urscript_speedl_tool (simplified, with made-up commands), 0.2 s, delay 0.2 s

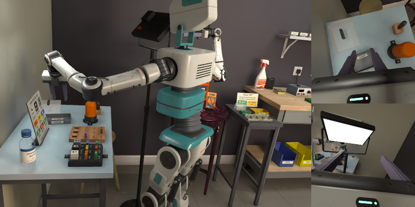R 184 92 1801, -95 7 -31, -32 -8 94, 128. L -470 471 1343, -4 90 44, 99 0 11, 48. Base. Camera 597, 3 32 95, 99 -10 0

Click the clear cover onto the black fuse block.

right: speedl(in_tool([0.000, 0.000, 0.000, 0.00, 0.00, 0.00]), a=5)
right: rq_move(0)
left: speedl(in_tool([0.174, -0.126, 0.099, 0.11, 0.05, -0.34]), a=5)
left: rq_move(160)
set_base([0.000, 0.000, 0.00])
